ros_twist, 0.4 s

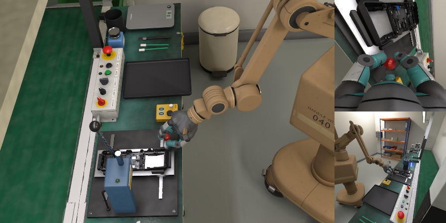R 622 -380 822, 68 -40 -61, -17 -90 39, 19, tips 0 -20 119, 17 10 121, -18 10 123. Camera 1117 265 1973, -39 -49 -78, -72 69 -8

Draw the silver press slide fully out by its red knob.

twist: {linear: {x: -0.071, y: -0.068, z: 0.000}, angular: {x: 0.00, y: 0.00, z: 0.00}}
gripper: {position: 0.004}
thumb: {thumb_x: 0.000, thumb_y: 0.000, thumb_z: 0.000}
index: {index_x: 0.000, index_y: 0.000, index_z: 0.000}
middle: {middle_x: 0.000, middle_y: -0.001, middle_z: -0.001}
